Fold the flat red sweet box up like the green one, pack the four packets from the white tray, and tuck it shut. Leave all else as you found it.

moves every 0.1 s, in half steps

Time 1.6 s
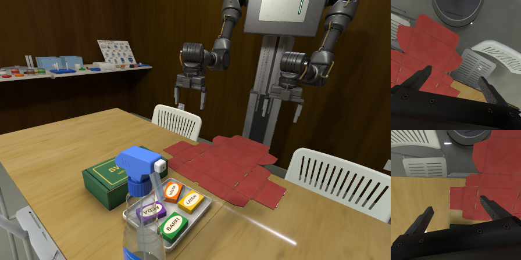C525 R498564462500600500592500460110e532521530 L590565442500600500592500461110e644526496

R500500500500500500460 L500500500500500500460
R533504500500484511460 L504514499489516494460
R581508499498460527460 L510534496475540485460
R622516502497440538460 L520548504464560479460
R633522505496432539460 L525550515463568477460
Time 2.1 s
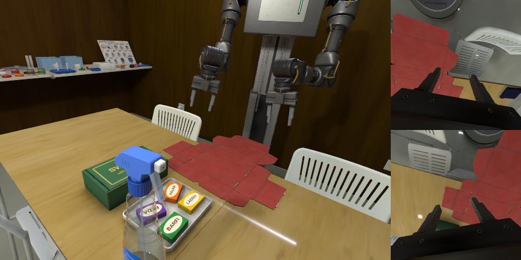C525 R513566462482598496598517487064e535525537 L592572442508598482577482438063e651527493

R628534512496428537460 L530548532464572479460
R615544516497426532460 L533542548470574482460
R597548522497424530460 L544532563474576483460
R578546529498424527472 L554524573478578485500
R557540535498422524500 L572512575482580487500
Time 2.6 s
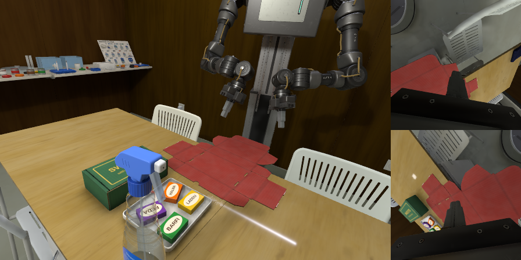C525 R539576468464590475579543544000e524526546 L602580456501589454522455414000e676525483

R535532541501424521500 L586500570489582488500
R510518543501428518500 L593488553495576488500
R491504544502434517500 L589480535498568489500
R476492541502440514500 L586474519499564487500
R460476548505434514500 L595464500502568485500e574380412
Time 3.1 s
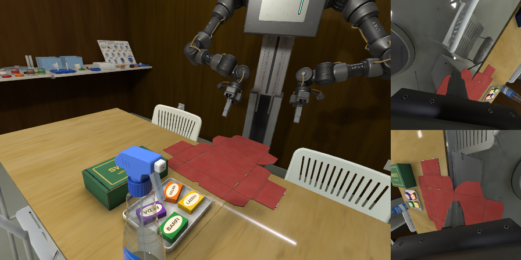C525 R540579477469585458539552576000e501515545 L622577466483587454470451418000e699505462

R443458553507428513500e370384492 L607456483505574482500e595364432
R431434561511424512500e365366510 L609446465508578479500e605358455
R430416562514424509500e377364535 L598436456511580479500e595358470
R444398554520422504500e400370536 L571422453511580479500e561366468
R459388544524422500500e422370515 L541410456512580478500
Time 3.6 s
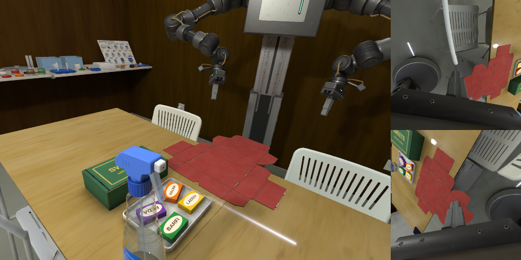C525 R526560492495589454476544587000e472485549 L647561458474594477416466458000e720473451

R485382525530424500500e455374466 L496396466512580478500
R511382509534428504500e485382419 L461386473509580478500
R540380490538430509500e520366362 L437376471505580473500
R559382478539430516500e555338327 L429372462503580470500
R571384470540432523500e598310311 L431374446501578466500e355368443
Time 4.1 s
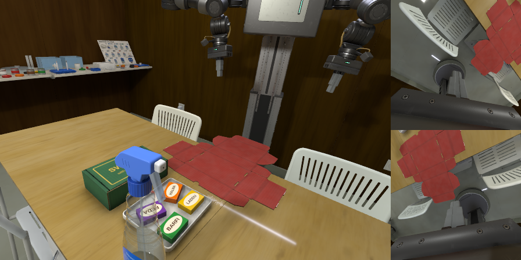C525 R533533493508598483427518566000e470454528 L636533450486599497403487520000e703447436

R575388466540436526500e631302330 L439382437501574466500e357346466
R553420475528456518500e606356394 L460418450502550476500e399380487
R526462490 L482460478500522489500
R506490500 L496490498
R499496501500500500500
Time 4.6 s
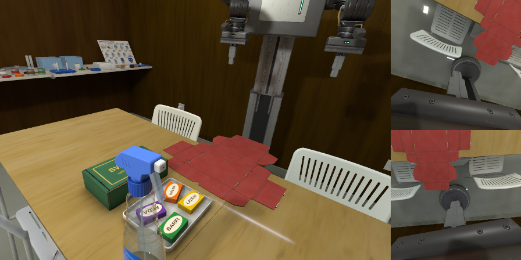C525 R542520490500600500412500547000e488427505 L630520443500600500412500547000e684425432

hold
hold
hold
R503500497
R503500497 L501500499
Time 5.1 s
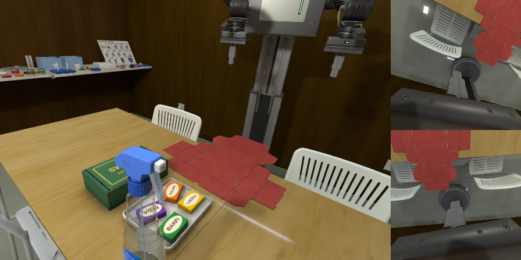C525 R542520489500600500412500547000e489426505 L630520442500600500412500547000e684425432

L500500500
hold
hold
hold
B503500498
B512500493
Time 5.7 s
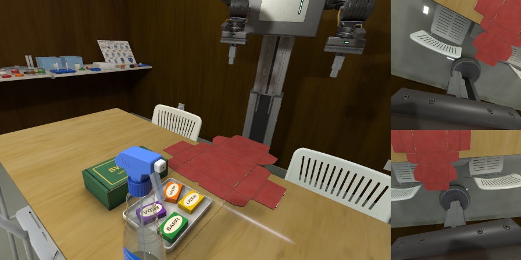C525 R542520489500600500412500547000e489427505 L630520442500600500412500547000e684426431

B526500484
B539499475
L491506487 B549499468
B556498465
R494502497 L494502497 B559498463
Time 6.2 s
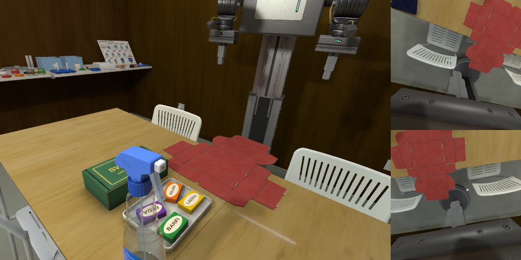C525 R529520479500600500416500554000e474427498 L613520425500600500416500554000e662426407

B556498465
B549499470
B540499475
B527499483
L507498505 B513500492
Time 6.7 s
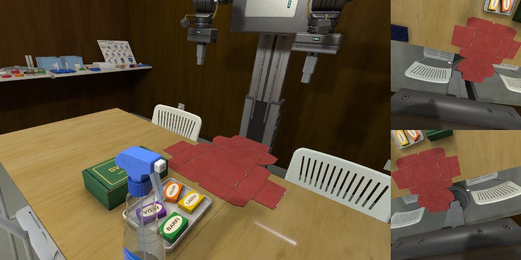C525 R505520465500600500423500563000e457427492 L582520402500600500423500563000e634426381

R507496505
hold
hold
hold
hold
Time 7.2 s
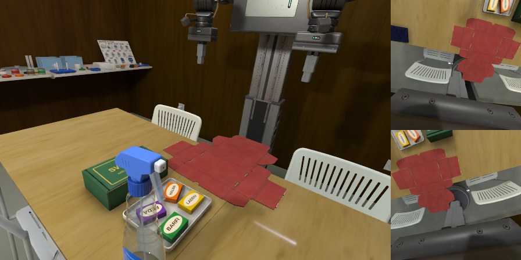C525 R506519466500600500423500564000e457426491 L584520403500600500423500563000e634426381

hold
R500504500 L500504500
R503508503e500510500 L503508503e500510500
R504518504e500520500 L504518504e500520500
R501528501e500530500 L501528501e500530500
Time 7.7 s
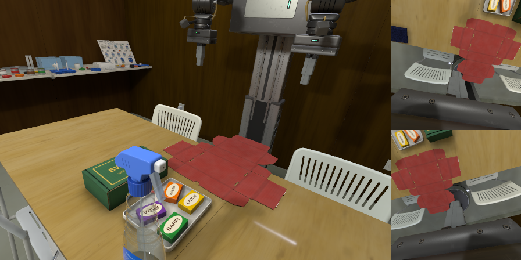C525 R506522465500600500423500564000e457428491 L583522402500600500423500563000e633428381

R499538499e500538500 L499538499e500538500
R497548497e500546500 L497548497e500546500
R499556499e500554500 L499556499e499554499
R500556500e499556499 L501556501e499554499
R501544501e500544500 L501544501e500544500
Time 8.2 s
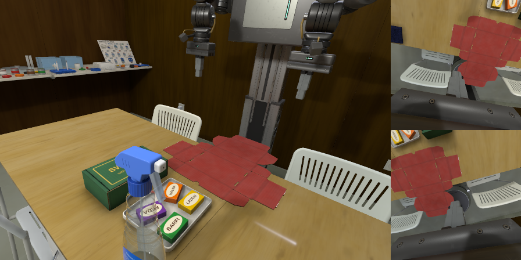C525 R506532465500600500423500564000e457440491 L583533402500600500423500563000e633439381

R501542501e500542500 L501542501e500542500
R500544500e500544500 L500544500e500544500
R500544500e500546500 L501544501e500544500
R500544500e500544500 L500544500e500544500
R500542500e500542500 L500542500e500544500
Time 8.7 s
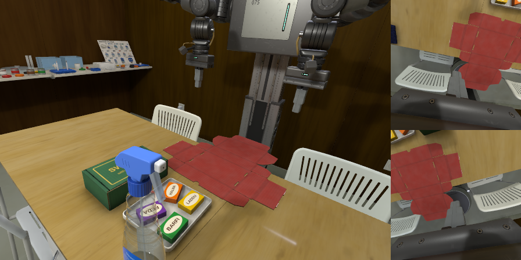C525 R506543465500600500423500564000e457451491 L583543402500600500423500564000e633450381

R501542501e500542500 L500542500e500544500
R500542500e500542500 L500542500e500542500
R500542500e500542500 L500542500e500542500
R500542500e500542500 L500542500e500542500
R500542500e500542500 L500542500e500542500
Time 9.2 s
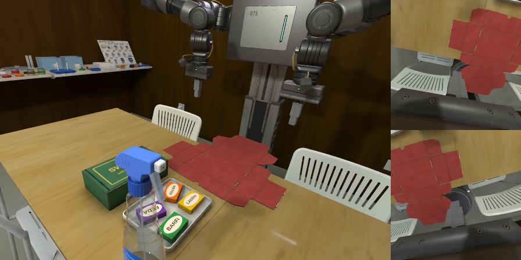C525 R506555465500600500423500564000e457461491 L583555402500600500423500564000e633460381

R500540500e500542500 L501542501e500542500
R500538500e500538500 L501538501e500538500
R501538501e500538500 L500536500e500538500
R501538501e500538500 L500538500e500538500
R500540500e500540500 L500540500e500540500
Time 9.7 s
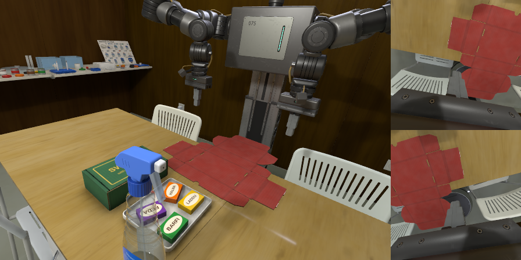C525 R506564465500600500423500564000e457471491 L583565402500600500423500564000e633470381

R500540500e499540501 L500540500e500540500
R500538500e499540501 L500538500e500540500
R500536500e499538501 L500538500e500538500
R499538501e500538500 L499538501e500538500
R499540501e500540500 L500540500e500540500
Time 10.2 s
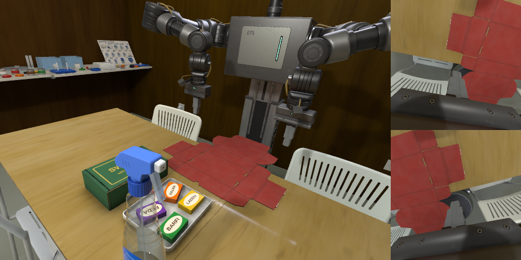C525 R506574465500600500423500564000e457481491 L583574402500600500423500564000e633480381

R500540500e500540500 L500540500e500540500
R500538500e500538500 L500538500e500540500
R500536500e500536500 L501536501e500536500
R501534501e500534500 L501534501e500534500
R501536501e500536500 L500534500e500534500
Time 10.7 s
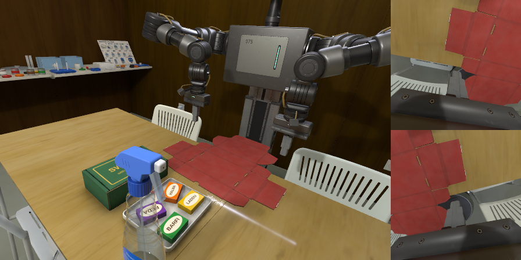C525 R506583465500600500423500564000e457490491 L583584402500600500423500564000e633489381

R500534500e500534500 L500534500e501536501
R500528500e500530503 L500528500e501532501
R500520500e500522503 L500520500e501524501
hold
hold
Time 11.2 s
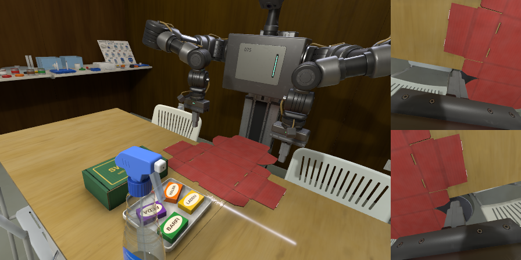C525 R506589465500600500423500564000e457496491 L583590402500600500423500564000e634495381

hold
hold
R507542496 L497542503
R513582493 L494582505
R513602493 L494600505
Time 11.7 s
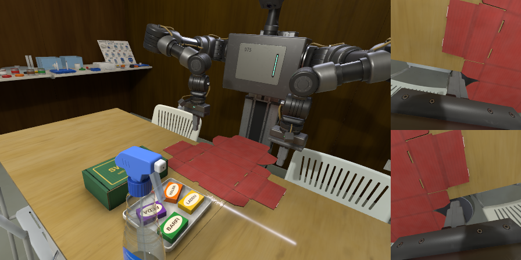C525 R507596465500600500423500564000e458502489 L582596403500600500423500564000e632501380

R507588493 L494586503
R503562497 L497560503
R501538501 L500538503
R500518503 L501518501
hold
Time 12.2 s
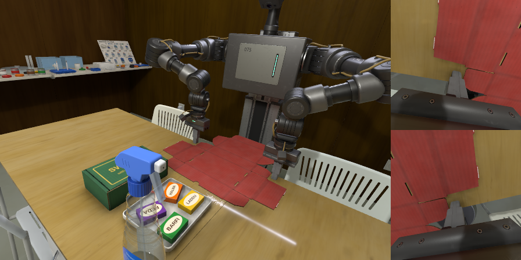C525 R508610464500600500423500564000e459514487 L582610403500600500423500564000e629511380

hold
R504506496 L496506504
R509506492 L490506507
R513506488 L485506511
R516506485 L481506512
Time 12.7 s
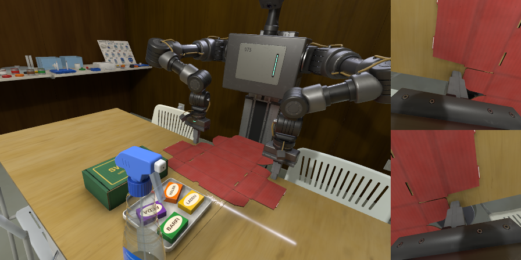C525 R509610463500600500423499564000e460514486 L581610403501600499423501564000e628511380

R512506486 Le483498502
R506504492e505494493 L488504508
R505498493e506494495 L493500504
R503494494e503490497 L494494503
R503486494e499490501 L494486503
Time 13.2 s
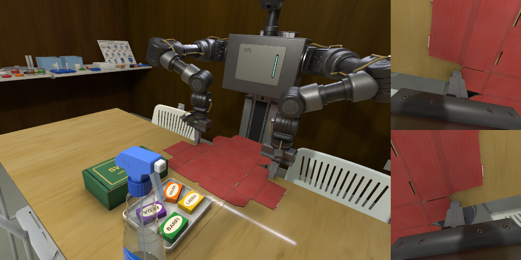C525 R510610462499600501423499563000e462513485 L580610404501600499423501563000e626510380

R506480495 L494480505
R509472495 L491472508
R510470493 L491470508
R501482499 L499482501
R494500505 L506502495
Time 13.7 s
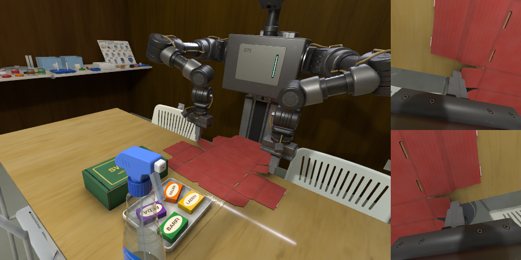C525 R510604462499600500423499563000e462509485 L579604405500600499423501564000e626506381

R491524508 L509524492
R494538505 L506538495
R501532499 L497532503
R507512493 L493512507
R510492493 L491492508
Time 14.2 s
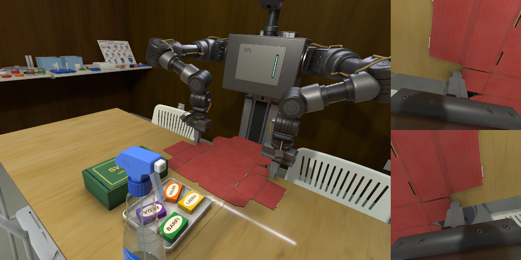C525 R509610462500600500423500564000e461513485 L580610404500600500423500564000e626511380

R509482495 L493482507
R512468489 L488470508
R515462486 L485464514
R519460482 L481460518
R523464481 L477464519
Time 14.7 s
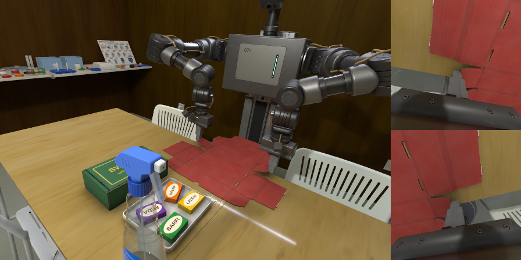C525 R511603461499600501423499563000e462508484 L578603406501600499422501563000e624506381

R529470476 L471470524
R535478470 L465478530
R545492461 L453492538
R553506454e550500454 L447506543e436502516
R551512455 L449512542e434508517
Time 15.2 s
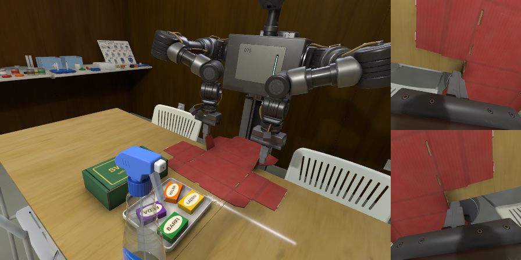C525 R520599453500600500423500563000e470505477 L569599413500600500423500563000e614503383

R548518461 L453518541e436512519
R541530470 L462530535
R531536474 L468534527
R519536482 L478538518
R512530489 L488530511
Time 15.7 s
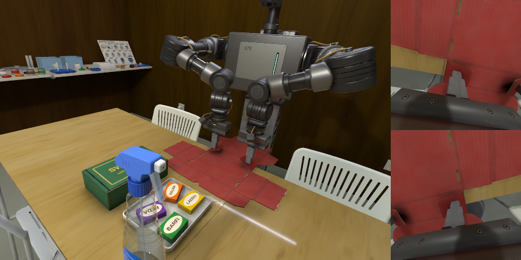C525 R529605446500600500423500564000e480510469 L561605420500600500423500564000e602509387

R504518496 L496518504
hold
R494482505 L506484495
R485464514 L516464488
R469456526 L529456476
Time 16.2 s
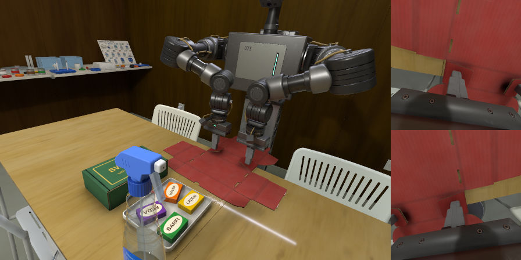C525 R528605446500600500423500564000e479509470 L561605420500600500423500564000e603508386

R453462532 L540462461
R420470519 L534472425
R390478498 L519478390
R374490464 L487490371
R379502437 L458500370e497492503
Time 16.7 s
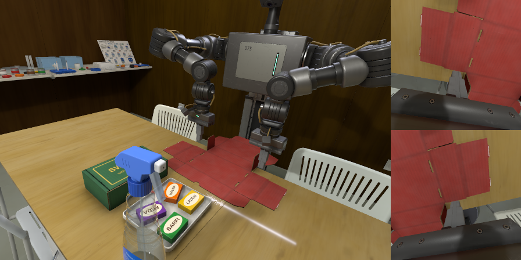C525 R511598449500600500423500564000e464503482 L567598403500600500423500563000e617502382

R383506420 L443506370
R384510419e499500501 L439510372
R393522425e510506488 L442522382
R408538435 L452538398
R441534459 L470534435
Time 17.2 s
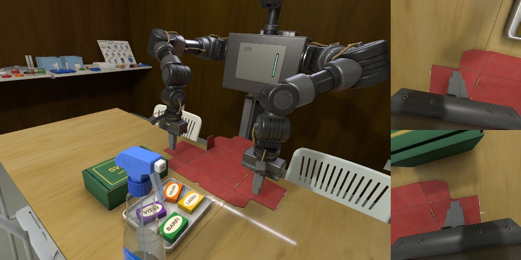C525 R481602430501600500423500564000e464505482 L553602371500600501423500563000e606505385

R475518482 L486518473
hold
hold
hold
hold
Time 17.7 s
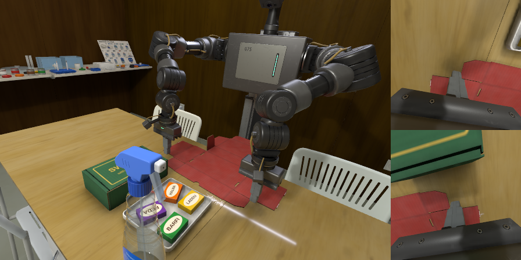C525 R478604428500600500423500564000e466507481 L552604367500600500423500564000e603507386

L497500500
R501502501 L497500503
hold
hold
hold
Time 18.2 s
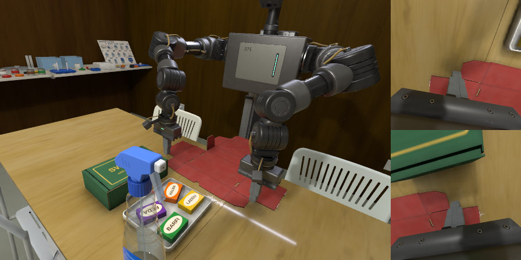C525 R478605428500600500423500564000e465507481 L551605367500600500423500563000e603507387

R502516496 L499516499
R505528493 L499530496
R505532493 L497534497
R506522495500502500500 L496524501
R507512493 L491510505
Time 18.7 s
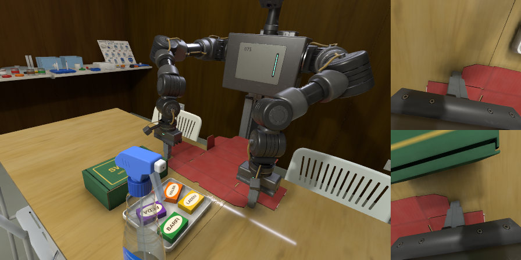C525 R479610426500600500423500564000e467511479 L551610367500600500423500564000e601511387

R510504493 L490506509
R512504492
L494504505
R504498496 L496498504
R504492496 L496492504
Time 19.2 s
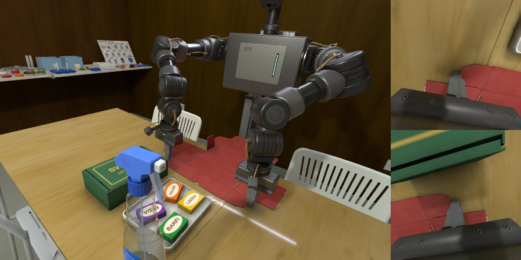C525 R480610426500600500423499564000e468511478 L550610368500600499423501563000e600511388

R504484496 L496486504
R507478496 L494480505
R509474495 L493474507
R509472495 L493472507
R501484499 L499482501
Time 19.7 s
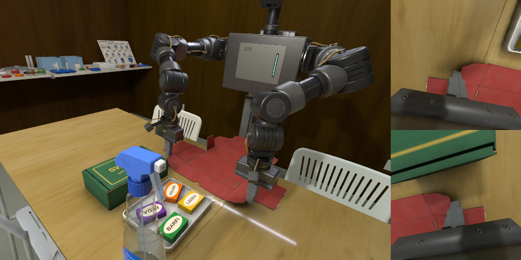C525 R481605425499600500423499564000e468508478 L549605368500600499423501563000e600508387

R494500505 L506500495
R491524508 L509524492
R494538505500500500500 L504538496
R501532499 L498532504
R507512493 L493512507
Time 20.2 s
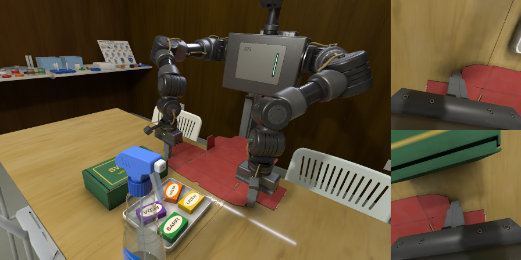C525 R480610426500600500423500564000e468511479 L550610367500600500423500563000e601511387

R509492492 L491492508
R507480493 L493482507
R510468491 L488468508
R515462489 L485462511
R519460485 L481460515
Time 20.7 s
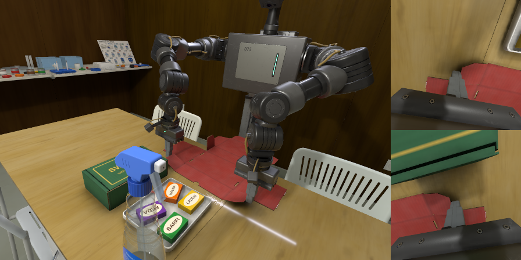C525 R481605425499600501423499564000e469508478 L549605368500600499423501563000e600508388

R523464481 L478464520
R529470476 L472470526
R535478470 L465478530
R547492462 L455492539
R551506455 L447508543
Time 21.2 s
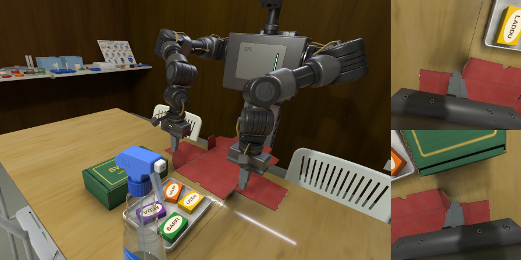C525 R488598419500600500423499564000e474505473 L542598374500600500423500564000e596504390

R550512457 L450514540
R548518461 L453520538
R541528468 L460528534
R531536474 L469534526
R519536482 L478534518
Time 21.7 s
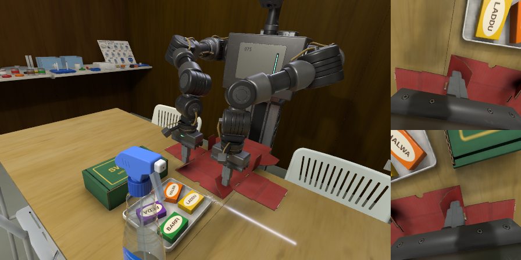C525 R499604410500600500423500564000e486510465 L531604383500600500423500564000e586509395

R510530491 L488530511
R506520495 L494520505
R501506499 L500506503
R494482505 L506482495
R484464512 L516464488
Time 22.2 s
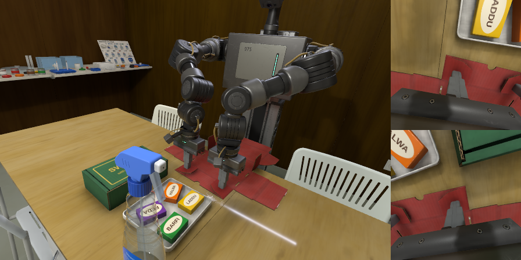C525 R500608409500600500423500564000e489513464 L530607384500600500423500564000e584512396

R468456524 L531456474
R460460539e443458533 L547460468
R456470568 L573470468e572466460
R458478593 L599478474e598468453
R460488613 L617488479e615478451
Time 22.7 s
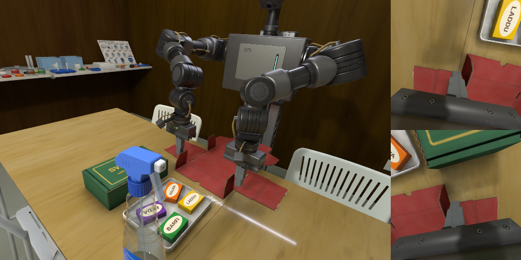C525 R491599422500600500423500564000e472504475 L544598377500600500423500563000e599504388

R463496616 L621498484e615484459
R466504616 L621504484e612494468
R464512615 L618512483e610498475
R465526606 L608526484
R472542591 L592542488
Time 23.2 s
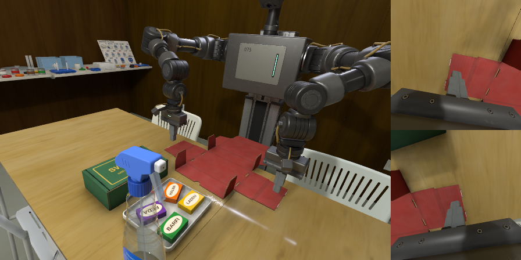C525 R482600449500600500423500564000e453503496 L573600373500600500423500564000e626502381

R484534556 L558534492
R492516521 L524514497
hold
R500500500
hold
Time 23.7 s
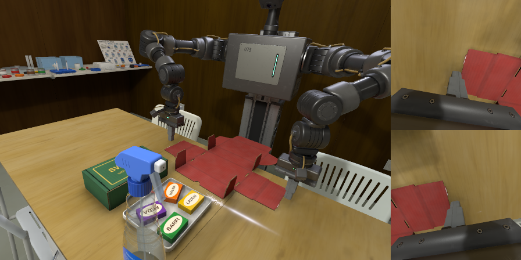C525 R479604457500600500423500564000e450506501 L580604373500600500423500564000e633505380

hold
hold
R500498500 L500498500
hold
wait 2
R506516503 L500516500500502500500
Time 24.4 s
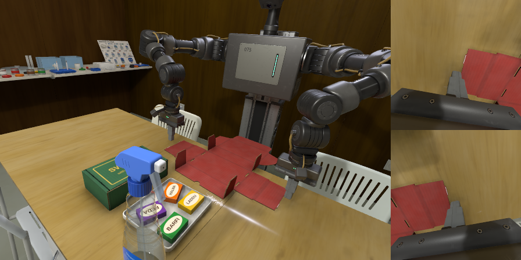C525 R479604457500600500423500564000e450506501 L580604373500600500423500564000e633505380

R510530505500502500500 L500532500500504500500
R511534503 L500536503
R507524496 L497524503
R509512495 L493512507
R510504493 L490504509
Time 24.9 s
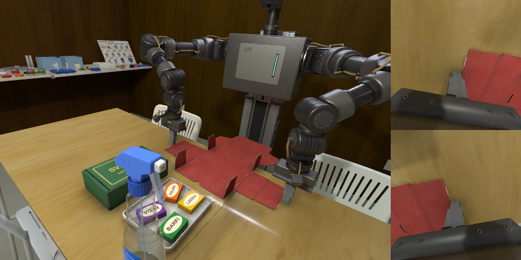C525 R482610457500600500424500565000e451510499 L580610373500600500424500565000e631508380

R509502492 L490504509
L491502505
R503496494 L494498503
R503490494 L494492503
R504482496 L493484504
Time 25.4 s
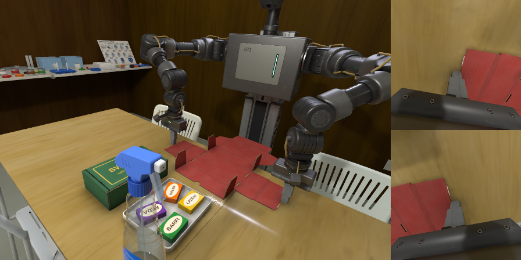C525 R482609456499600501424499565000e451510498 L579609374501600499424501565000e630508380

R504476496 L494476505
R509472495 L491470508
R512468492 L490468509
R513464488 L484466512
R518464484 L481464515
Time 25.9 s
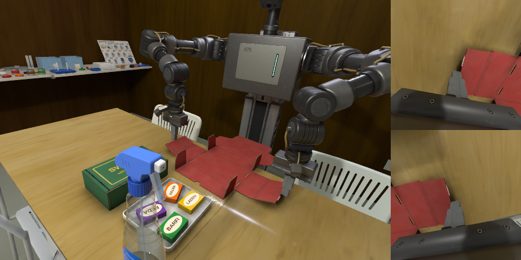C525 R483602455499600501424499565000e451506498 L578602375501600499424501565000e631504380

R521468481 L478468518
R519476482 L481476518
R504498496 L494498505
R491522508 L509522492
R481540518 L519542482
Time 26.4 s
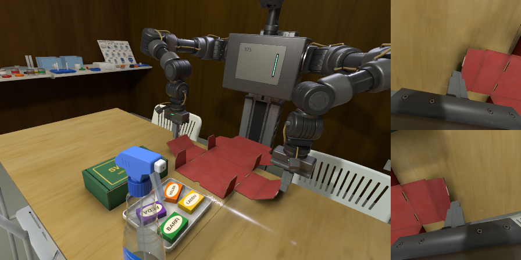C525 R485600454499600501424499565000e452504497 L577600376500600499424501565000e630502380

R478546518 L519546482
R484542512e490522512 L515542486
R491536508 L509536495e501518499
R503520497 L498522504e493506498
R512504492 L490504509e489498500
